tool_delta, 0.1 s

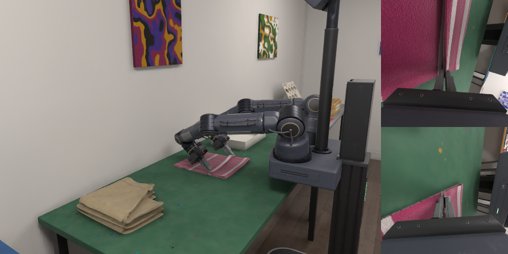R 228 586 1663, 61 67 -42, 55 -74 -38, 4. L 85 586 1438, 61 67 -42, 55 -74 -38, 4. Base. Camera 1416, 0 24 97, 100 2 0

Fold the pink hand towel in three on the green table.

R501500499500500500510 L500500500500501499515 B500500500
